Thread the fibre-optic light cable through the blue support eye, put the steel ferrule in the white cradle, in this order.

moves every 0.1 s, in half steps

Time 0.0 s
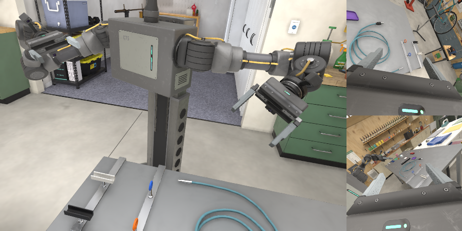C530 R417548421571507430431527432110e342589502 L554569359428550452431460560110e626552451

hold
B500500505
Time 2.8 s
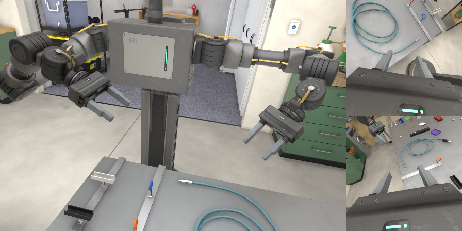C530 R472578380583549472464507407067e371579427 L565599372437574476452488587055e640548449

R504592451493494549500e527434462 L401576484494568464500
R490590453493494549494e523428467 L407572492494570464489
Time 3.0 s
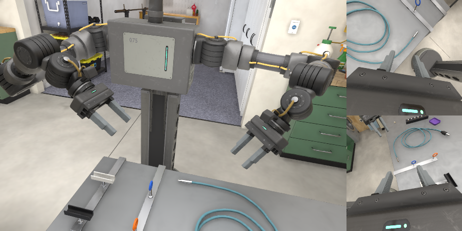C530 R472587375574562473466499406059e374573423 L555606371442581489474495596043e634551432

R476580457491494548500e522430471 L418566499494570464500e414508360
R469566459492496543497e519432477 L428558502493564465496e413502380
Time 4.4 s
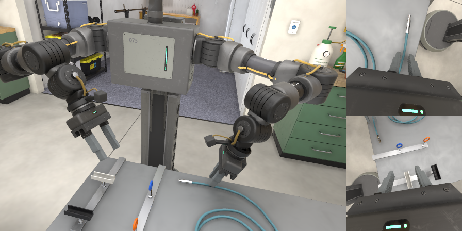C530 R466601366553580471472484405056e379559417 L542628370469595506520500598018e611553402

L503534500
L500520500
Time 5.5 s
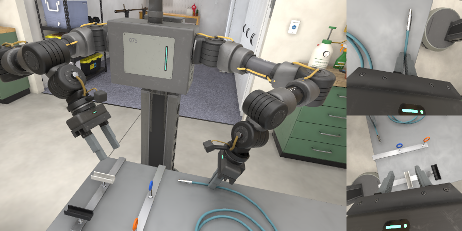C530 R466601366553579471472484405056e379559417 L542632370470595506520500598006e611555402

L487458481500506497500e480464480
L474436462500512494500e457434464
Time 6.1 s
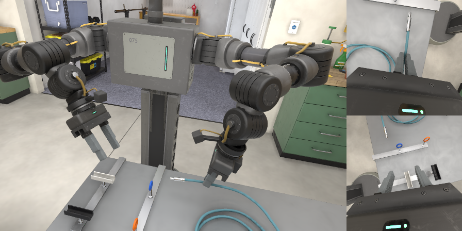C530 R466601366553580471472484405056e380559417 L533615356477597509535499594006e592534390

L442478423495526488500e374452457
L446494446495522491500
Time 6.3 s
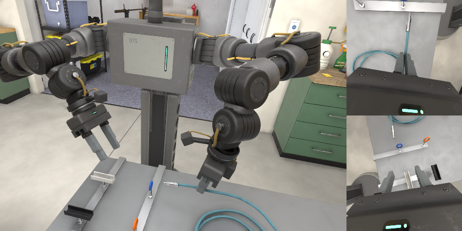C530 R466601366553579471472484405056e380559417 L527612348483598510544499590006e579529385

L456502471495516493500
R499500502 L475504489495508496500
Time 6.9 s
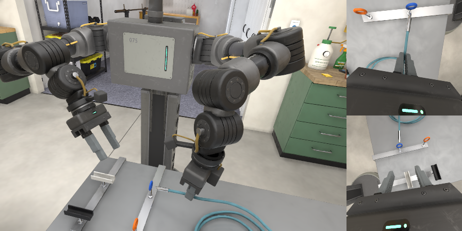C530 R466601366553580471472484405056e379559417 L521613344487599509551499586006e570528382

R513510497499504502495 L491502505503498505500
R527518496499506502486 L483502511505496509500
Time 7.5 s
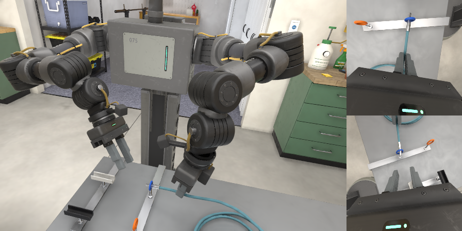C530 R479610363547580463463480409026e389563414 L514615347482598511549499587006e570530382

R554540488495514503500 L459510521
R542534488496510505500 L455514522502500501500
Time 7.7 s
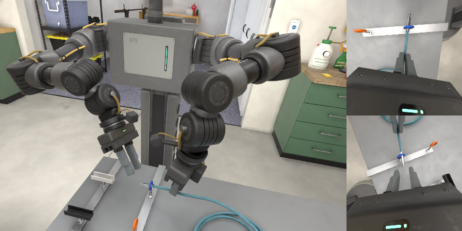C530 R484614362545580460459478411026e395566412 L510616349482598511549499587006e568531381

R530530489 L451516524
R523526488500502500496 L450514526
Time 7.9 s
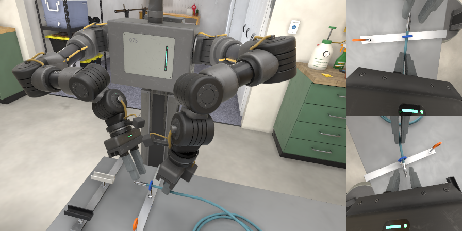C530 R487617361543580459458478412022e400567411 L505617352482598511549499587006e565532381

R517526486 L455510522
R517524486498500499500 L462510520
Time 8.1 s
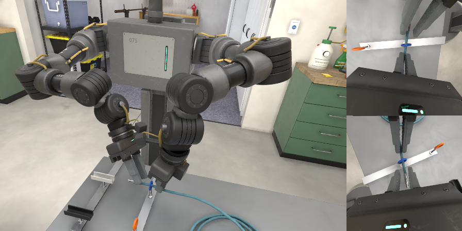C530 R489620359544580459458478412022e402568411 L501619354482598511549499587006e563533380

R517522489 L477506512
R513520490
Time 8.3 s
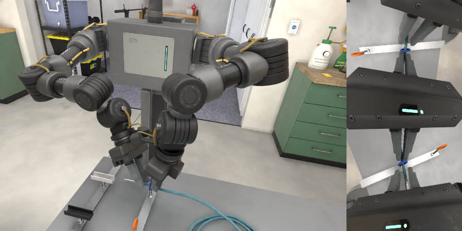C530 R491622358544580459458478412022e404570411 L499619355482598511549499587006e561534380

R508512494
R504504498500500500497 L500498500
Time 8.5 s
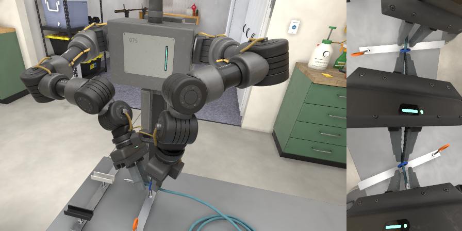C530 R491623358544580459458478412022e405571411 L499619355482598511549499587006e561534380

hold
hold
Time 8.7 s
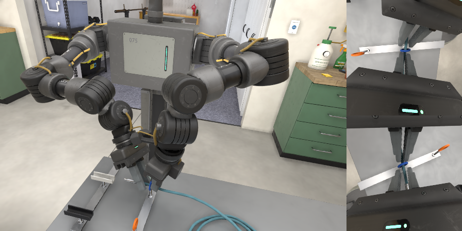C530 R491623358544580459458478412019e405571411 L499619355482598511549499587006e561534380

hold
hold
R500500500500500500481
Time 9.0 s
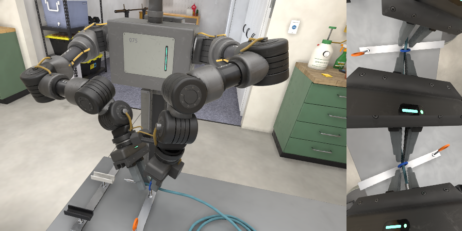C530 R491623358544580459458478412019e405571411 L499619355482598511549499587006e561534380

hold
R499500502
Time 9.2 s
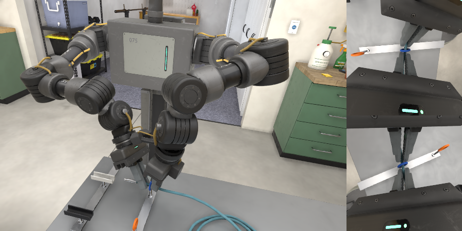C530 R491623358544580459458478412006e405571411 L499619355482598512549499587006e561534380

hold
L500500500500500500520
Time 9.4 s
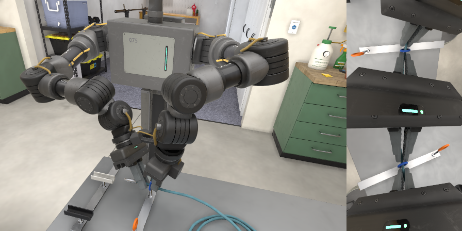C530 R491623358544580459458478412006e405571411 L499619355482598512549499587006e561534380

hold
hold
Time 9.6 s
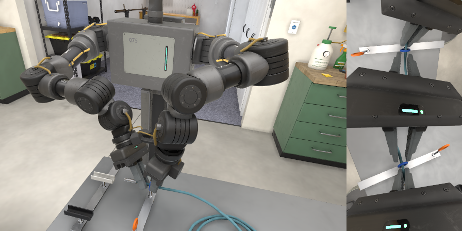C530 R491623358544580459458478412006e405571411 L499619355482598512549499587025e561534380

hold
R496496499500496506500 L504486498
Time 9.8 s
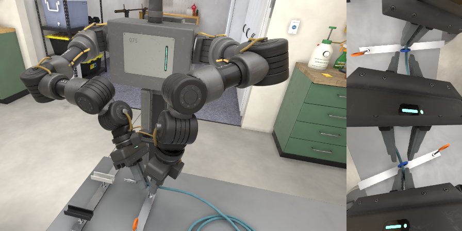C530 R491623358544580459458478412006e405571411 L499619355482598512549499587026e561534380

R490490499504488517500 L512464492
R477482502508482525500 L524438487500500500519
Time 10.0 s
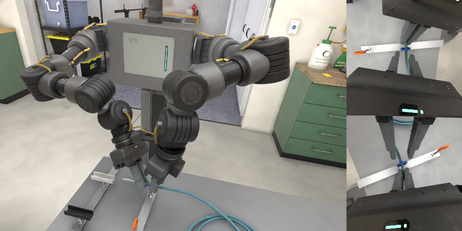C530 R490623358541582461462477410006e406568410 L500616354482598512549499587026e562532380

R465478504510476532500 L535424480
R448482509509480526500 L536424478500500500530e517446517
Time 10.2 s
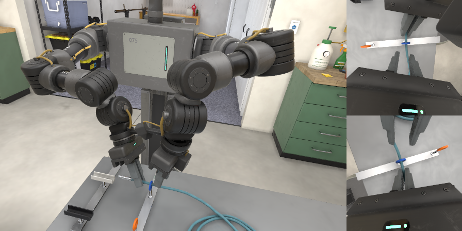C530 R487621358535587467472476407006e409562409 L503609352482598511549499587033e564528381

R433486511506488515500e467458501 L530438480e509446518
R421494517e431468510 L519460487e504460514
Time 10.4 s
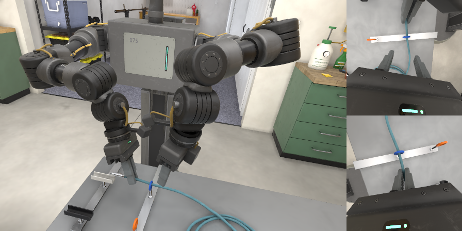C530 R481619359531590471478477405006e406557408 L507602350481598511548499588056e565522383

R418496517e422476515
R421498520 L500496500
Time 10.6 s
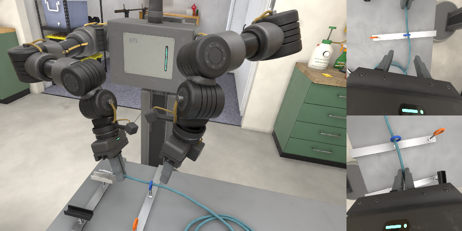C530 R472619361531590470479476405006e398555410 L508599349482598511549499587056e565520384

R424498519
R424498519
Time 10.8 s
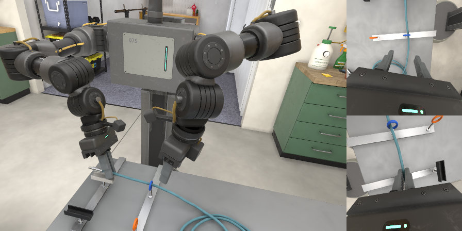C530 R465619362531590470479476405006e390555412 L508600349482598512549499587056e565520384

R422498518 L502498501
R429498516 L499498502
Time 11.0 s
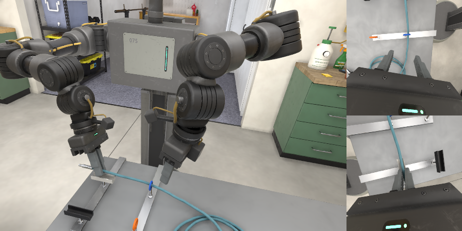C530 R457618364531590471479476405006e383555415 L508600349482598512549499587056e565520384

R446498512
R479500506
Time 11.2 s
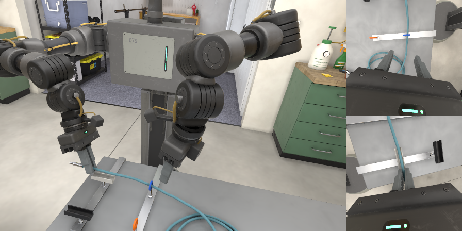C530 R451618366531590471479476405006e378555418 L508599349482598512549499587056e565520384

R518500497
R547500490
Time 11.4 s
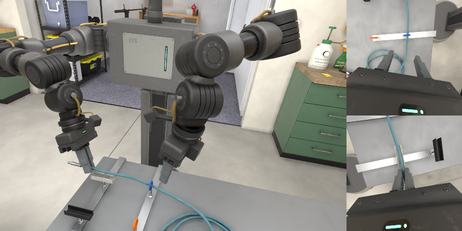C530 R451618366531590471479477405006e379555417 L507599349482598512549499587056e565520384

R560500485
R561500486
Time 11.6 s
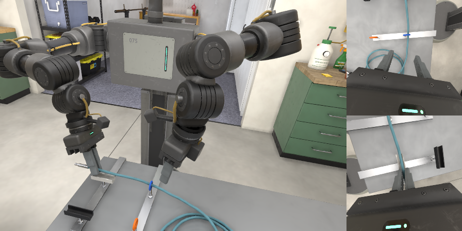C530 R457618364531591471479477405006e384555415 L508600349482598512549499587056e565520384

R561500486
R557502488
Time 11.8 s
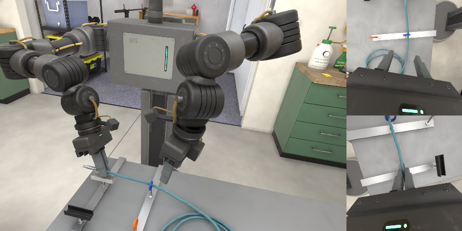C530 R464619363531591471479477405006e390554412 L508600349482598512549499587056e565520384

R552504488
R539510491
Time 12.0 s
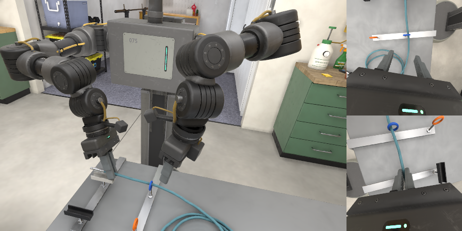C530 R469619362531591471479477405006e395555411 L508600349482598512549499587056e565520384

R519516495 L500500500
R510524498
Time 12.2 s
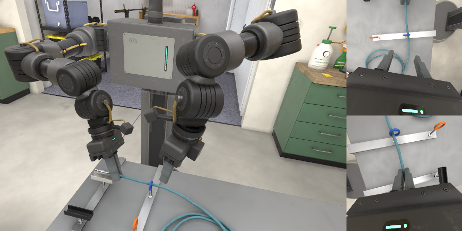C530 R472620361531591471479477405006e397555410 L508600349482598511549499587056e565520384

R502522501 L500500500
R499518502
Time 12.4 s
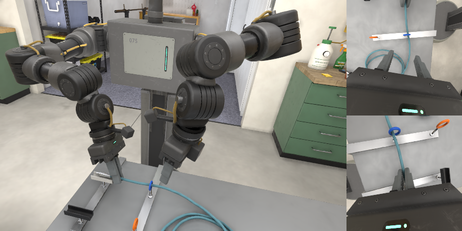C530 R472623361531590471479477405006e398557410 L508600349482598512549499587056e565520384

hold
hold
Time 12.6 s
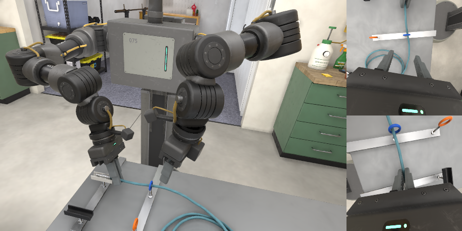C530 R472624361531590471479477405006e397558410 L508600349482598512549499587056e565520384

L500500500
hold
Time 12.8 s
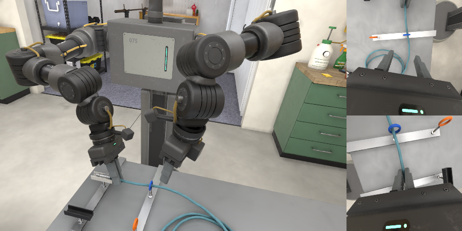C530 R472624361531590471479477405006e397558410 L508600349482598512549499587056e565520384

hold
R500500500500500500520
hold
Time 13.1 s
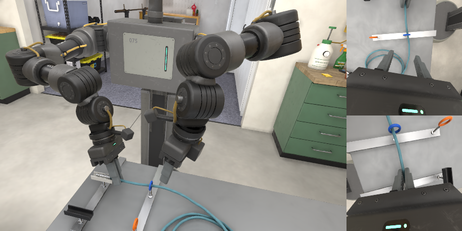C530 R472624361531590471479477405009e397558410 L508600349482598512549499587056e565520384

hold
hold
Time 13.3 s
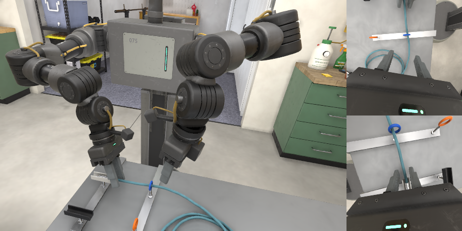C530 R472624361531590471479477405026e397558410 L508600349482598512549499587056e565520384

R497496503
R491476511
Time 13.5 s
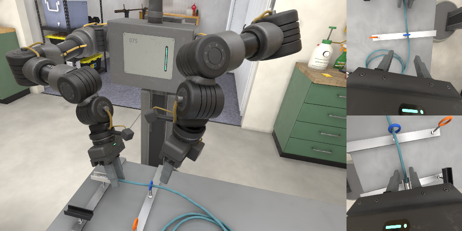C530 R472624361531590471479477405026e397558410 L508600349482598512549499587056e565520384

R479452522500500500520
R465432533e457448511
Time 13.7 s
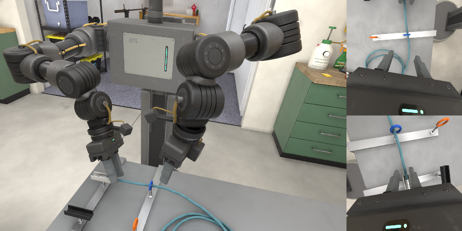C530 R470620363531590471479477405028e395555411 L508600349482598512549499587056e565520384

R454426542500500500528e446432517 Le500498500
R458436541e453438518
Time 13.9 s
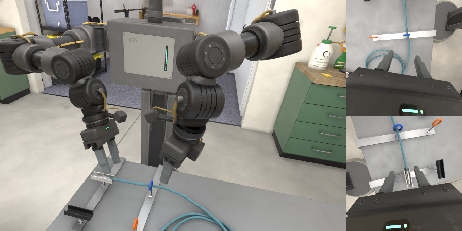C530 R465612367531590470479476405057e389548413 L508600349482598512549499587056e565519384

R467454533e465450517
R483474517502500501500
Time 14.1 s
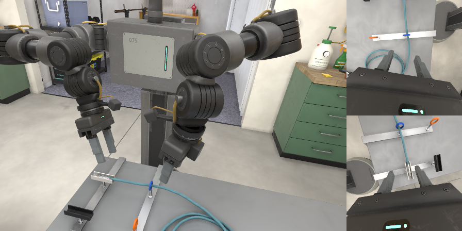C530 R462607371531590470478476405056e385543414 L508600350482598512549499587056e565520384

hold
hold
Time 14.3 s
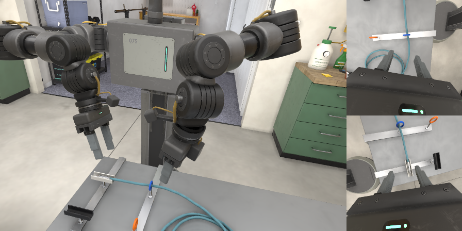C530 R461606371531591470478476405056e384542415 L508600349482598512549499587056e565520384

R500500500
hold
